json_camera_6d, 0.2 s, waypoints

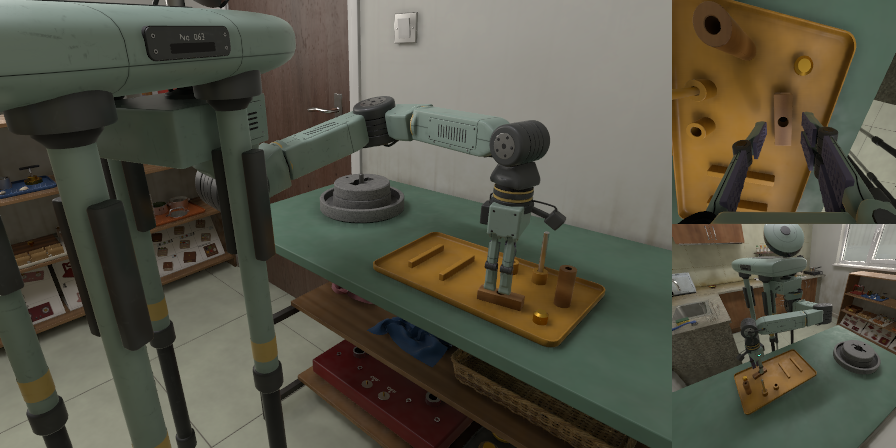R 306 95 811, 4 92 39, -57 34 -75, 44. Base. Camera 474, -4 -92 -39
{"arm": {"position": [0.306, 0.095, 0.811], "rotation": [0.820, 0.195, -0.538, -0.571, 0.339, -0.748], "gripper": 0.044}, "base": [0.000, 0.000, 0.000]}

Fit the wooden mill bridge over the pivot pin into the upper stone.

{"arm": {"position": [0.306, 0.098, 0.812], "rotation": [0.818, 0.197, -0.540, -0.574, 0.337, -0.747], "gripper": 0.044}, "base": [0.000, 0.000, 0.000]}
